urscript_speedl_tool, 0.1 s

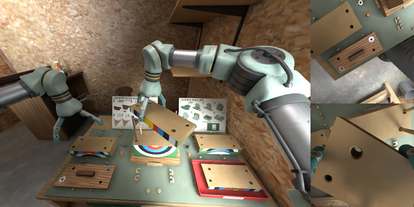R -34 284 406, -14 99 4, 68 12 -73, 131, tips 0 -73 148, 65 34 147, -64 35 147. L -356 363 371, 14 99 -1, 99 -14 -4, 142, tips 0 101 134, 87 -50 134, -87 -50 134. Base. Camera 714, 0 53 85, 100 0 0

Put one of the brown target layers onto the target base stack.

speedl(in_tool([0.024, -0.066, 0.027, -0.10, 0.07, -0.68]), a=5) # right
rq_move(48) # right
set_thumb([0.000, 0.000, 0.000]) # right
set_index([0.000, 0.000, 0.000]) # right
set_middle([0.000, 0.000, 0.000]) # right
speedl(in_tool([0.107, -0.043, 0.210, 0.15, 0.06, 0.01]), a=5) # left
rq_move(0) # left
set_thumb([0.000, 0.000, 0.000]) # left
set_index([0.000, 0.000, 0.000]) # left
set_middle([0.000, 0.000, 0.000]) # left
set_base([0.000, 0.000, 0.00])
